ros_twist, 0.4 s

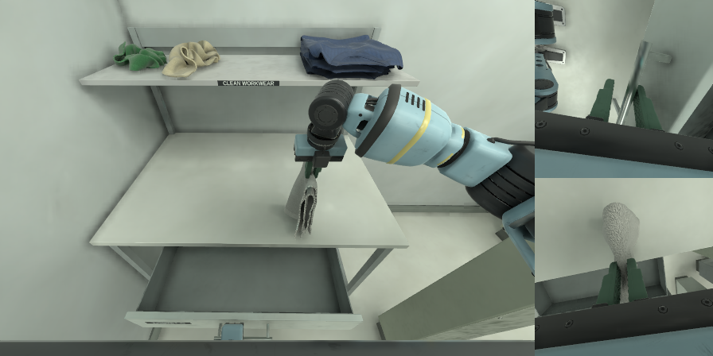R 535 -122 1060, 18 -1 -98, -1 -100 0, 11. L 217 83 719, 33 0 -94, 94 1 33, 28. Base. Head 0 43. Camera 139 0 1413, 73 0 -68, 0 -100 0

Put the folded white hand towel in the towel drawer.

right_twist: {linear: {x: 0.000, y: 0.000, z: 0.000}, angular: {x: 0.00, y: 0.00, z: 0.00}}
right_gripper: {position: 0.006}
left_twist: {linear: {x: -0.001, y: 0.000, z: -0.002}, angular: {x: 0.01, y: 0.01, z: -0.01}}
left_gripper: {position: 0.028}
cmd_vel: {linear: {x: 0.000, y: 0.000}, angular: {z: 0.000}}
head: {pan: 0.00, tilt: 0.00}
